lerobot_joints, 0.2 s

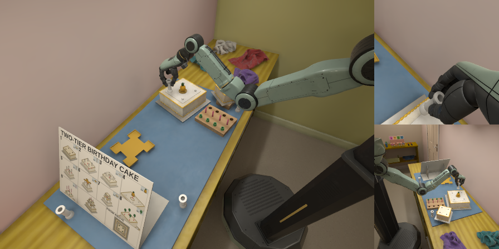R joints -36 42 85 9 -89 -12, 631 463 201, 2 2 -100, 63 78 3, 9, tips 19 42 148, 32 69 150, 8 70 149, -13 52 68. Torso joints 618. Base. Camera -168 654 790, 62 -23 -75, -35 -94 -1
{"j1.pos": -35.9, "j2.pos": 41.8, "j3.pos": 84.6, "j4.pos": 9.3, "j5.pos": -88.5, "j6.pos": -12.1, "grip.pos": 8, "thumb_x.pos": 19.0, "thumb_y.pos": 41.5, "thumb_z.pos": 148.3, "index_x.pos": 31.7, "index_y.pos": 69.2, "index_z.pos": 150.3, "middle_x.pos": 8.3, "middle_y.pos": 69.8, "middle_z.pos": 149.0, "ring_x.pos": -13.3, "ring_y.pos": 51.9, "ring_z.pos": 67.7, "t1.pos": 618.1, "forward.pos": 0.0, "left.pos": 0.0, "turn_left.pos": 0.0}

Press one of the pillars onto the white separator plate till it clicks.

{"j1.pos": -33.4, "j2.pos": 43.6, "j3.pos": 79.2, "j4.pos": 10.5, "j5.pos": -84.9, "j6.pos": -14.6, "grip.pos": 0, "thumb_x.pos": 23.0, "thumb_y.pos": 70.3, "thumb_z.pos": 137.3, "index_x.pos": 27.7, "index_y.pos": 52.2, "index_z.pos": 143.3, "middle_x.pos": 7.6, "middle_y.pos": 58.6, "middle_z.pos": 143.6, "ring_x.pos": -13.3, "ring_y.pos": 52.0, "ring_z.pos": 67.8, "t1.pos": 618.1, "forward.pos": 0.0, "left.pos": 0.0, "turn_left.pos": 0.0}
